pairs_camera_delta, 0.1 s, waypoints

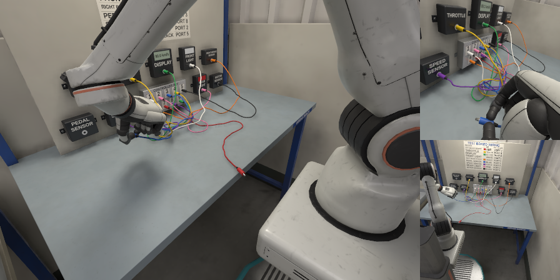R -237 -10 654, -30 67 68, 48 -51 71, 0, tips 24 51 155, 27 77 157, 10 65 89, -14 62 79, -32 60 72. Base. Camera 422, -2 -86 -52

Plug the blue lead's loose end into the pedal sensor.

position x=-46 y=+4 z=+8 rotation rx=+0.9 ry=-1.3 rz=+7.9 grip=+1 thumb thumb_x=+3 thumb_y=+20 thumb_z=-10 index index_x=+3 index_y=-19 index_z=-12 middle middle_x=+0 middle_y=-1 middle_z=+0 ring ring_x=-1 ring_y=+0 ring_z=+0 little little_x=+1 little_y=+0 little_z=+0 | base forward=+0 left=+0 turn_left=+0.0
